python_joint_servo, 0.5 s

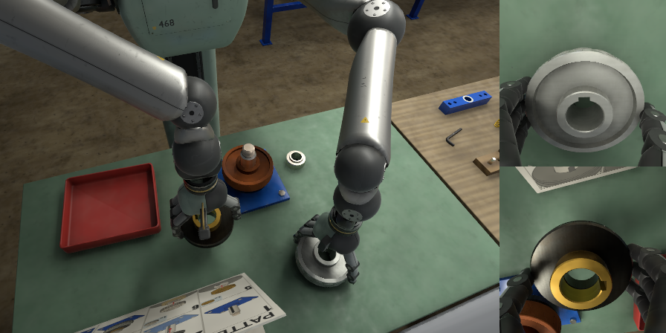R joints 116 15 -127 99 -57 21 -90, 533 -88 107, -2 -1 -100, -15 -99 1, 109, tips 0 -65 145, 23 57 147, 0 62 146, -23 56 147. L joints 93 13 -113 56 -72 14 -24, 666 150 35, 1 0 -100, 93 37 1, 126, tips 0 76 144, 23 -64 147, 0 -69 146, -23 -66 147. Torso joints 680. Base. Camera 855 -131 716, -56 24 -80, 35 94 4
right.servo_j([2.029, 0.263, -2.220, 1.725, -1.003, 0.374, -1.573])
right.gripper.move(0.109)
right.move_thumb(0.000, -0.065, 0.145)
right.move_index(0.023, 0.057, 0.147)
right.move_middle(0.000, 0.062, 0.146)
right.move_ring(-0.023, 0.056, 0.147)
left.servo_j([1.622, 0.234, -1.968, 0.982, -1.258, 0.241, -0.414])
left.gripper.move(0.126)
left.move_thumb(0.000, 0.076, 0.144)
left.move_index(0.023, -0.064, 0.147)
left.move_middle(0.000, -0.069, 0.146)
left.move_ring(-0.023, -0.066, 0.147)
torso.move(0.680)
base.move(0.000, 0.000, 0.000)

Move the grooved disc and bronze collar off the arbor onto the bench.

right.servo_j([1.855, 0.297, -2.191, 1.645, -1.022, 0.235, -1.813])
right.gripper.move(0.095)
right.move_thumb(0.000, -0.032, 0.148)
right.move_index(0.023, 0.037, 0.147)
right.move_middle(0.000, 0.041, 0.148)
right.move_ring(-0.023, 0.036, 0.147)
left.servo_j([1.634, 0.247, -1.945, 1.092, -1.276, 0.214, 0.394])
left.gripper.move(0.112)
left.move_thumb(0.000, 0.044, 0.152)
left.move_index(0.023, -0.045, 0.149)
left.move_middle(0.000, -0.047, 0.150)
left.move_ring(-0.023, -0.050, 0.150)
